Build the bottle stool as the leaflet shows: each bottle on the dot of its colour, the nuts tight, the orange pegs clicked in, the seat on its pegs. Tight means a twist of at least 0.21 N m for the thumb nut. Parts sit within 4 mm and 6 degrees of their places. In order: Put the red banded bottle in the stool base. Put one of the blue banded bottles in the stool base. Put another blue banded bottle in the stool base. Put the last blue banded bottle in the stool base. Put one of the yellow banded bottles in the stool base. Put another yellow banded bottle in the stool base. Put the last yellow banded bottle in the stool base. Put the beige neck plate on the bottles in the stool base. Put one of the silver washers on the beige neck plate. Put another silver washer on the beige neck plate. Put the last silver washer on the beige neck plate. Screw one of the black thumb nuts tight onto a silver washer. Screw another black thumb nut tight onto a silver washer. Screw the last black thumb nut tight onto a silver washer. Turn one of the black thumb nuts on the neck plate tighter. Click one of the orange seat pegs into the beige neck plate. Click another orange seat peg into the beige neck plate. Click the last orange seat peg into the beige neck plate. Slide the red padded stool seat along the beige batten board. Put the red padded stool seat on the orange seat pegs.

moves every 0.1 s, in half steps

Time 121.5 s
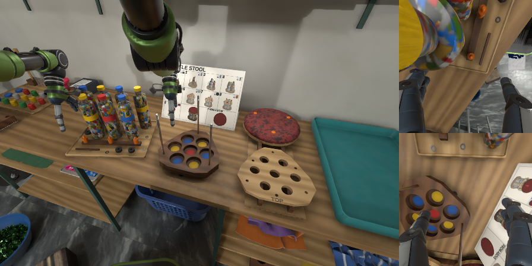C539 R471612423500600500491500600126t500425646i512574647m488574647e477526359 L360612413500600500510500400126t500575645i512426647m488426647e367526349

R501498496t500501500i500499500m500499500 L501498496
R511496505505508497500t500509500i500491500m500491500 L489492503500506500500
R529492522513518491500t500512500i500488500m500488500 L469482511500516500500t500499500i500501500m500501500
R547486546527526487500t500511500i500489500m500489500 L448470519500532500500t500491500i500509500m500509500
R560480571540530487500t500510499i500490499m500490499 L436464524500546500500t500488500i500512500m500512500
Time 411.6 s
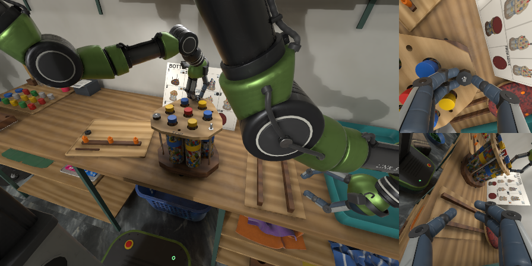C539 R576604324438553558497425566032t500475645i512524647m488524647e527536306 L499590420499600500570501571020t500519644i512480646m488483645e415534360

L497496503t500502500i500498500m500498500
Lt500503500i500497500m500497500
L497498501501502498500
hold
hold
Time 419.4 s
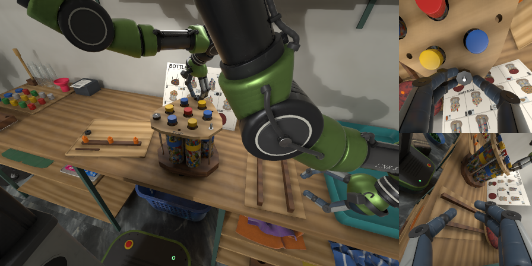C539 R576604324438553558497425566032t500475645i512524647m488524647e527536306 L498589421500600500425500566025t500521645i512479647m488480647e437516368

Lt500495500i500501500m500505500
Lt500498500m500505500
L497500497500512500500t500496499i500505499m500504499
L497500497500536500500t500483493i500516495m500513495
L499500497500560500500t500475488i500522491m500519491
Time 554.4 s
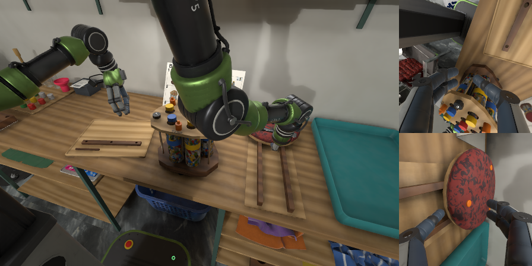C539 R581622399519564574516423562077t500452645i512546647m488546647e507542323 L431589390523589460498542591026t500522646i512479647m488479646e370546326

L469522484496496499500
hold
hold
L499502497
L499500497
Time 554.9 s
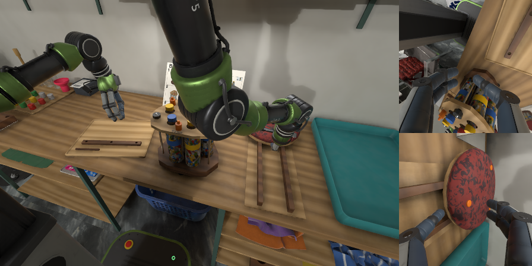C539 R581623399519564574516423562077t500452645i512546647m488546647e507542323 L428592388524588459497543590026t500522646i512479647m488479646e369545322

hold
hold
hold
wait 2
R499518502
R500536506
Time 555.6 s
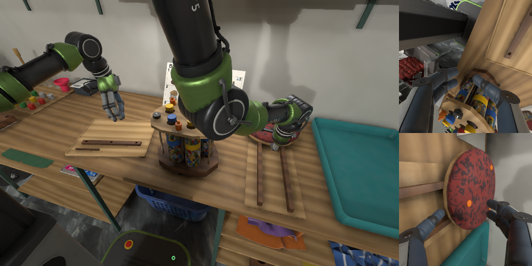C539 R581623399519564574516423562077t500452645i512546647m488546647e507542324 L428592388524588459497543590026t500522646i512479647m488479646e369545322

R503548509
R506550514
R506538521
R506524527
R507512531
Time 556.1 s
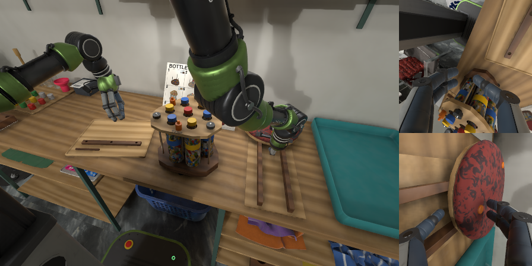C539 R583633404519564575516423562077t500452645i512546647m488546647e515538330 L428592388524588459497543590026t500522646i512479647m488479646e369545322

R507504531 L497498497
R504500522
hold
hold
Rt500504500i500496500m500497500
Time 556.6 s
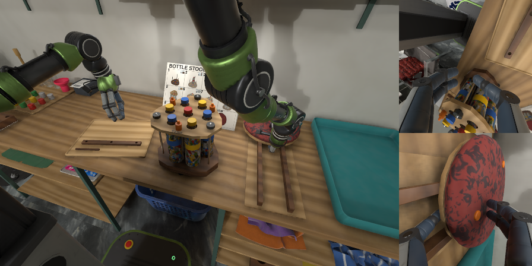C539 R584634408519564574516423562077t500452645i512546647m488546647e519535335 L428592388524588459497543590026t500522646i512479647m488479646e369545322

Rt500512500i500488500m500489500
Rt500507501
Rt500503500i500499500m500500499
Rt500516498i500491499m500492499
Rt500531493i500481497m500482497
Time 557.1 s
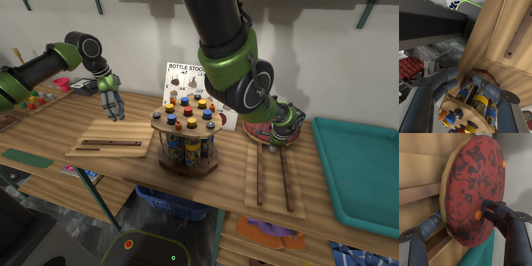C539 R584634408519564575516423562066t500458645i512541647m488541647e519535335 L428592388524588459497543590026t500522646i512479647m488479646e369545322

Rt500537489i500474494m500475495
Rt500532491i500472494m500474495
Rt500533490i500465491m500467492
Rt500530491i500464491m500466492
hold
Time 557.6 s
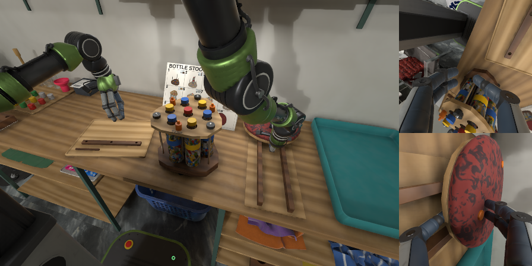C539 R584634408519562576515422560060t500464643i512542647m488542646e519535334 L428592388524588459497543590026t500522646i512479647m488479646e369545322

hold
R495500488
R491500474
R486500456
R481500440
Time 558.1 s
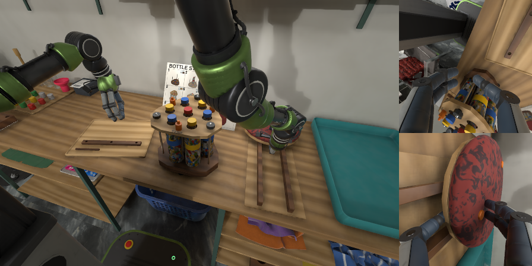C539 R583634404519562576515421560060t500465643i512542647m488542646e516538331 L428592388524588459497543590026t500522646i512479647m488479646e369545322

R478500422
R476500409
R474502400
R473502397
R472502395
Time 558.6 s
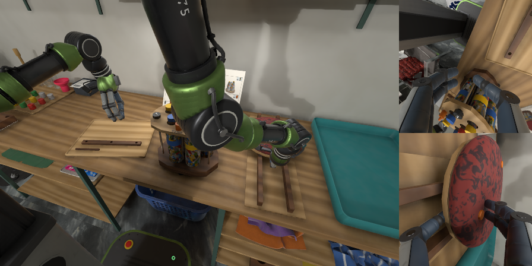C539 R578634384519562576515421560059t500465643i512542647m488541646e503544318 L428592388524588459497543590026t500522646i512479647m488479646e369545322

R474502396
R474500396
R474500396
R472502395
R472502395
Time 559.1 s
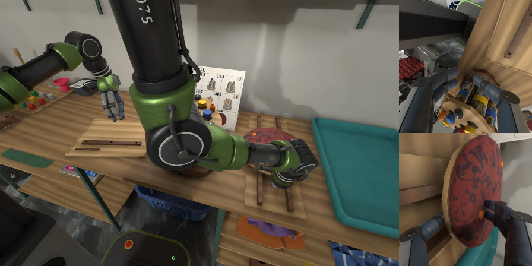C539 R572634362519561577515421560059t500465643i512541647m488541646e491546310 L427592388524588459497543590026t500522646i512479647m488479646e369545322

R474502396
R474502396
R474502396
R474502396
R473502397t500528493
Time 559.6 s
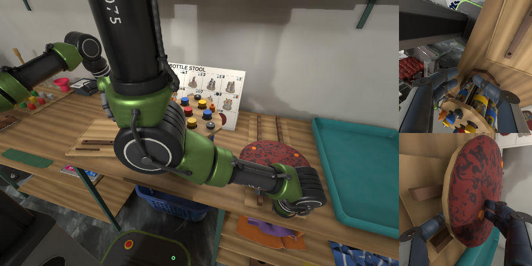C539 R567634339519561577515421559059t500465643i512541647m488541646e482546308 L427592388524588459497543590026t500522646i512479647m488479646e369545322

R476502402
R479502414
R482502430
R487502448
R491502462
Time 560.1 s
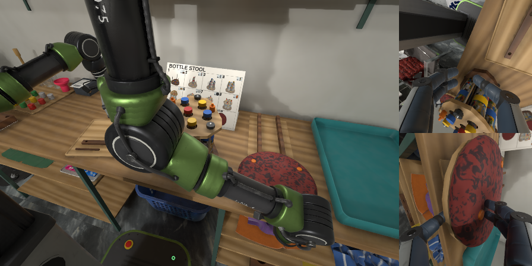C539 R562634324519561577515421559059t500465644i512541647m488541646e480546309 L427592388524588459497543590026t500522646i512479647m488479646e369545322

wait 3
R499500496
hold
hold
Rt500515497i500481497m500482497
Rt500499500i500499500m500499500
Rt500499500i500501500m500501500
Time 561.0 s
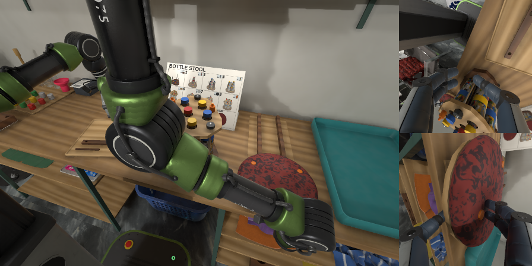C539 R562634322519562576515421560063t500463644i512543646m488543646e480546309 L427592388524588459497543590026t500522646i512479647m488479646e369545322

Rt500498500i500502500m500502500
R499498497t500498499i500503500m500503500
Rt500490500i500508500m500508500
Rt500488500i500510500m500510500
Rt500488501i500505500m500505500
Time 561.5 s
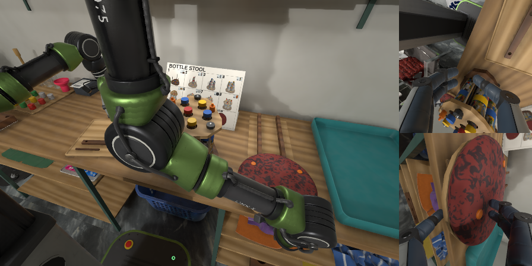C539 R562634321519564575515423562083t500451644i512551647m488551646e479546309 L428592388524588459497543590026t500522646i512479647m488479646e369545322

Rt500495501i500499500m500499500
Rt500500501
hold
Rt500502500
L501500498499492497500t500508500i500492500m500492500
L506500494493478496500t500516500i500484500m500483500
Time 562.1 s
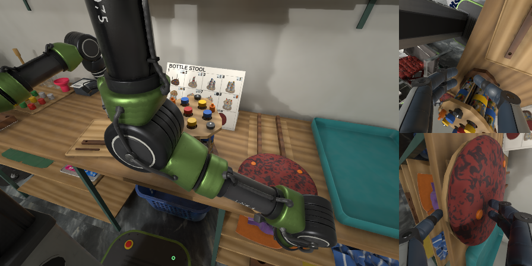C539 R562634321519564575515423562082t500450645i512549647m488549646e479546309 L428592388526587459495544590033t500526646i512476647m488476647e369545322

L515500486489464495500t500523500i500476500m500476500
L526500477486450491500t500519500i500480500m500480500
L537500468484444491500
L547500462484440491500t500505499
R497498489 L553500458484440491500
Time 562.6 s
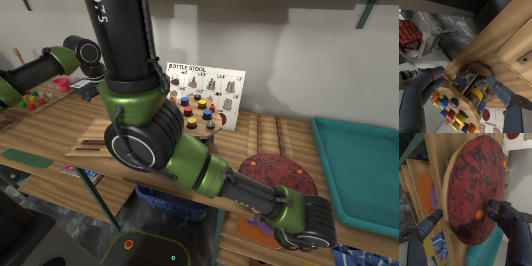C539 R562634321519564575515423562082t500450645i512549647m488549646e479546309 L436592382546581464465554576077t500548646i512453647m488453647e366545320

R492496470 L558502455485440489500
R488490452 L561502452483440488500
R484486443 L564500449483440488500
R485470447 L568500448482440490500
R489448461 L572500445482438490500
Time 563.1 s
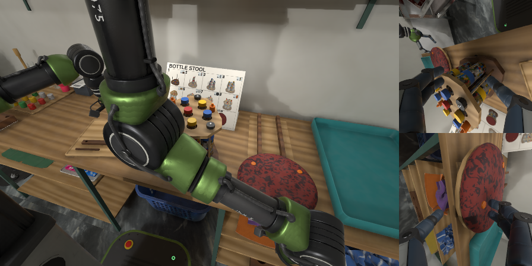C539 R560630311519564575515423562082t500450645i512549647m488549646e479546310 L451592371565573480440565547078t500548645i512453647m488453647e359544319

R493428481500492500500t500503500i500498500m500498500 L577500442483438488500
R497418503499478502500t500510500i500493500m500492500 L580500439483440488500
R499418523500462500500t500504500i500497500m500497500 L585500436483440488500
R500426540500448500500t500499500i500499500m500500501 L592500432483440488500
R501440552500438500500i500502500m500502500 L597500430482442490500
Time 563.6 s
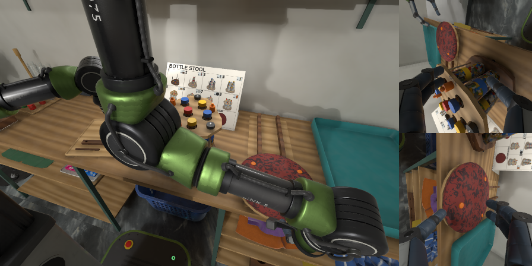C539 R559614315501565576500424565075t500454645i512546647m488546647e478546310 L470592358574567505433574508078t500548645i512453647m488453647e357544327

R501452559502434501500 L600500428484448491500
R499464563502434501500 L589500435486458491500
R499472565502434501500t500499500 L571500447490468493500
R496480566502434501500 L547498464493480496500
R494484567500434500500 L524498482
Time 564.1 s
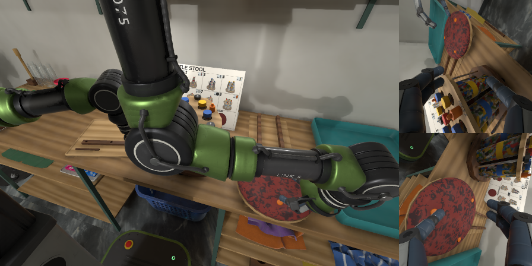C539 R558607329463564567469423556077t500452645i512547647m488546647e486546307 L486592347574564520438577484078t500548645i512453647m488453647e369546334

R494488567500434500500
R495490570500434500500
R495494570502434501500 L498498499
R495498570502434501500
R495500570502434501500
